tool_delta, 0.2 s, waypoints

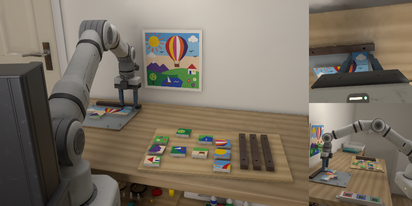R -137 519 1435, -1 100 0, 94 1 -33, 55. Base. Camera 561, -1 34 94, 100 4 0

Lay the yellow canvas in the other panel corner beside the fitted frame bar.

R487518492500500500500
